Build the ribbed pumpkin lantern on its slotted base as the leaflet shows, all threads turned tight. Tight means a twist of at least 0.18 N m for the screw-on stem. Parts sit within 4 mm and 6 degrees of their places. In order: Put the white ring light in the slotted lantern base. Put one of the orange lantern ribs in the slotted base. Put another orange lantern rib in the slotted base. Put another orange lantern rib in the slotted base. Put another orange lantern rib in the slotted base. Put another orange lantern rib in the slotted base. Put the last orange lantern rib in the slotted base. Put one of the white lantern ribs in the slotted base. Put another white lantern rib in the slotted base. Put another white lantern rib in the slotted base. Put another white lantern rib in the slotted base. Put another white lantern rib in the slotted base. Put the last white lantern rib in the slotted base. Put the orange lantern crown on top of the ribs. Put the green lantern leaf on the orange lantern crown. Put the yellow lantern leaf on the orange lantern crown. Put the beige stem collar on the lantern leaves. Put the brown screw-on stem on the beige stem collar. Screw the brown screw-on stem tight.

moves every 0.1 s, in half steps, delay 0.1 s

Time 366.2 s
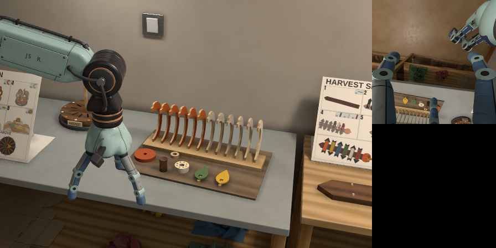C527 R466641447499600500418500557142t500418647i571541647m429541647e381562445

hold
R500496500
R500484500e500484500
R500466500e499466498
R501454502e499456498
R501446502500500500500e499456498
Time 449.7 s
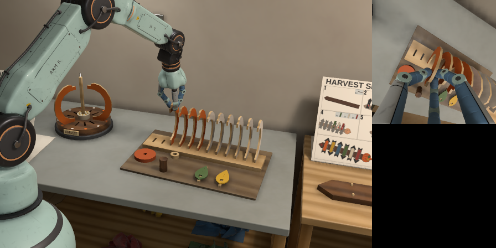C527 R494665604507598520595500468004t500487647i505505646m492505646e442566529

Rt500530478i467480465
Rt500529479i468480466
hold
R498498500t500529480
R492486503500502500500
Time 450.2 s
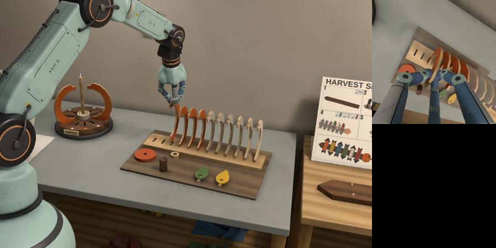C527 R494662604507598520595500468000t500489645i505504645m495504644e442565528

R482474513500504500500
R459474532502508500500
R436478549506510497500
R422484559506512497500
R414488563506514499500
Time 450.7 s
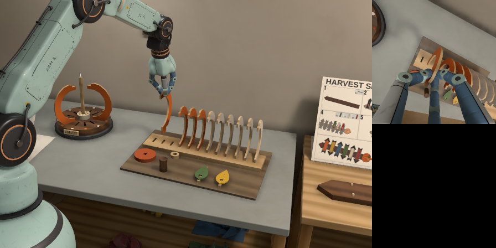C527 R484656612510597522593499462000t500489645i505504645m495504644e436562529

R412492563506516499500
R412492563506516499500
R410494563506516499500
R410494562506514501500
R407494560506514501500
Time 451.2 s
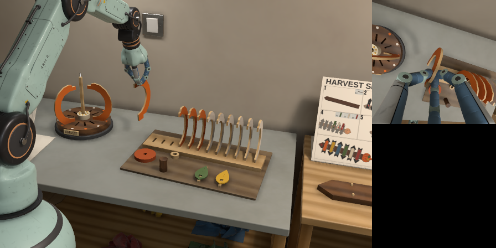C527 R460654629514596524586500449000t500489645i505504645m495504644e425563536

R409494556504514501500
R408496552502514502500
R408496550502514502500
R404498544500512502500
R403498538500512502500
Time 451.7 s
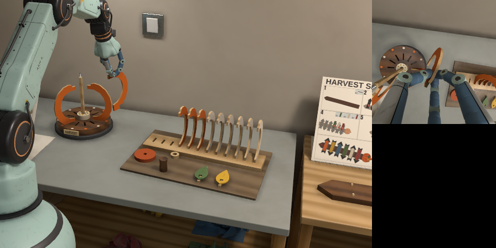C527 R435653644517595525578502438000t500489645i505504645m495504644e414569544

R414504532498510502500
R429510525499508504500
R454516515498506502500
R475518507
R491516504
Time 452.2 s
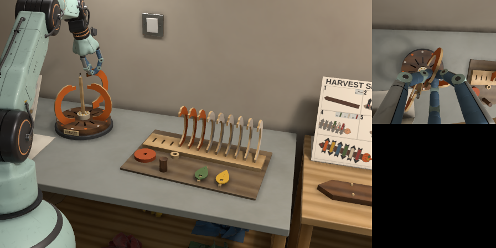C527 R416655650517596522573502432000t500489645i505504645m495504644e404578551

R496512501
R500508500
R502504500
R502504500
hold
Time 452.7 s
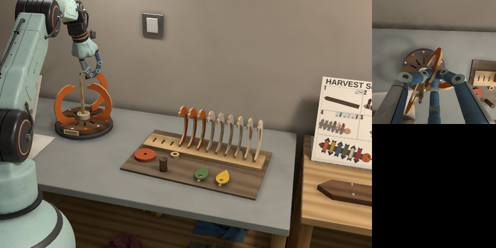C527 R416658651517596522573503432000t500489645i505504645m495504644e403580552

R500502500
hold
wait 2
R500504498498502498500
R499508496495504497500
R499508496
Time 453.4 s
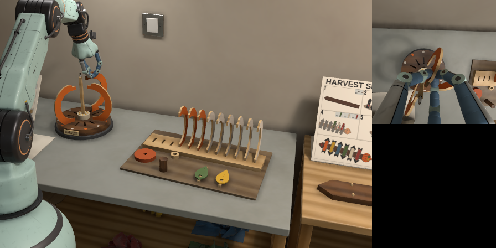C527 R416658650517596521573502431000t500489645i505504645m495504644e403580552

R500506498
hold
hold
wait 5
R500508502
R500514502
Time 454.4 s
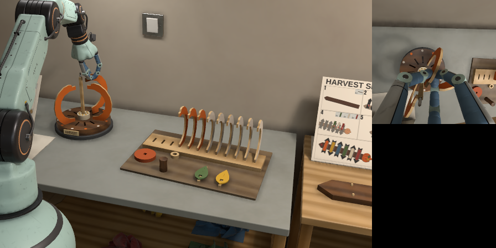C527 R415660650519596520572500431000t500489645i505504645m495504644e403581552

R500514500
R500514500m532480468
R502518502498500502500
R505522505495500505500
R505524505
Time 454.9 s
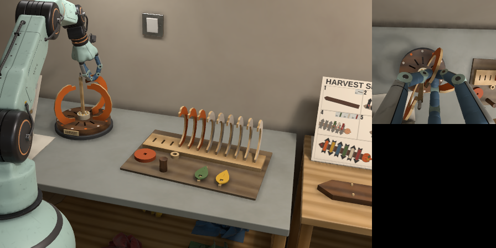C527 R416661650518596520572501431000t500489645i505504645m496505644e403582553

R503526506494500503500
hold
R500526502
hold
hold
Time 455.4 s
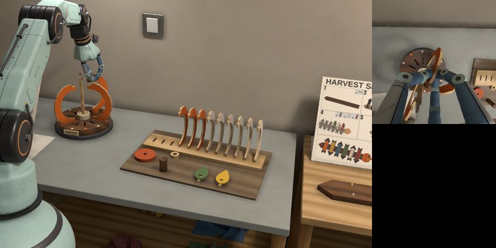C527 R417662651516597519572501431000t500489645i505505645m496505644e404585554

hold
hold
R496514499498500498500
R493502497500500498500
R493492495502500498500
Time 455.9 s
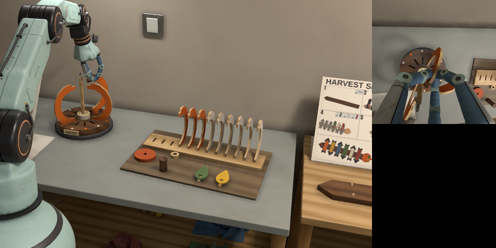C527 R416661651517597518572501431000t500489645i505505645m496505644e404585554

R495486495503500495500
R497486496
hold
hold
hold
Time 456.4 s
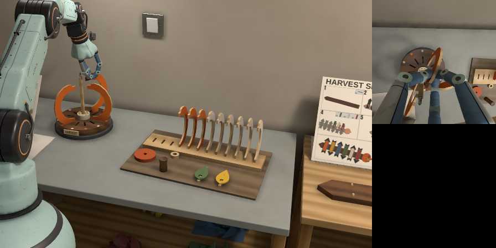C527 R415659650519596520572501431000t500489645i505505645m496505644e403581552

hold
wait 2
R500502500500502500500
R500506502500506500500
R500506502
R500506500
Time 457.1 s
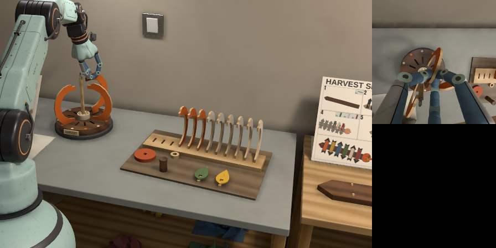C527 R416660650519596519570500429000t500489645i505505645m496505644e403581553

hold
R500502500
hold
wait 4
R500506500
R500512500
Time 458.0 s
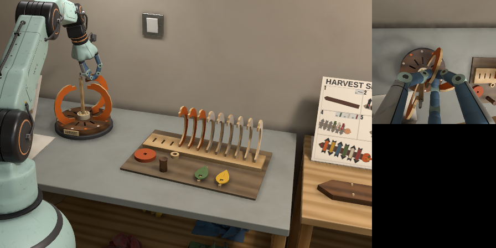C527 R416660650519596519570500429000t500489645i505505645m496505644e403582553

R500510500
hold
hold
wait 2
R502506502498500502500
R503512504496500503500
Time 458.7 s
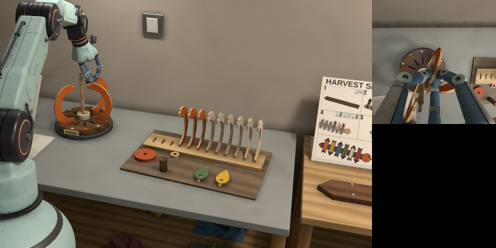C527 R416662650519596519570501429000t500489645i505505645m496505644e403582553

R505514505496500503500
R503510506498500502500
R502508502498500502500
R500504500
hold
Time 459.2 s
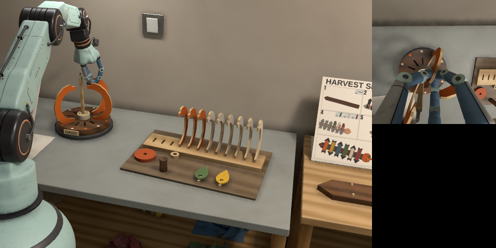C527 R416665651517597517570500429000t500489645i505505645m496505644e404587555

hold
R500502500
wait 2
Rt500515491i481488485m518488486
Rt500499500i499500500m501500500
Rt500498500i502501500m498501500
Rt500497500i503502500m497502500
Rt500494500i507504500m493503500
Rt500492500i508503500m492503501
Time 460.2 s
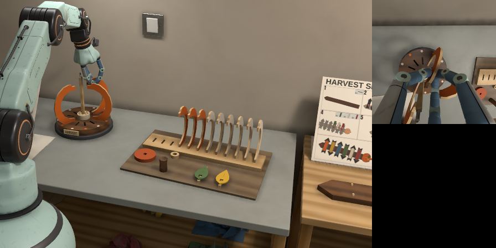C527 R416665651517597517570500429006t500486646i508506646m493507645e404587555

Rt500495501m492502502
Rt500500501
Ri502501501m497501501
Rt500501500
hold
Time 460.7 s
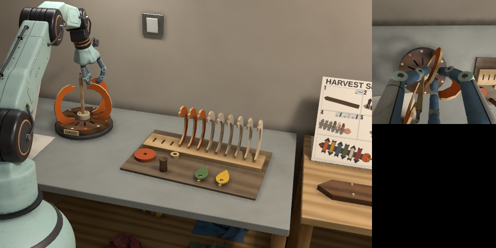C527 R416665651517597517570500429021t500481647i516509646m484509647e404587555

hold
hold
hold
R500484500
R500470500
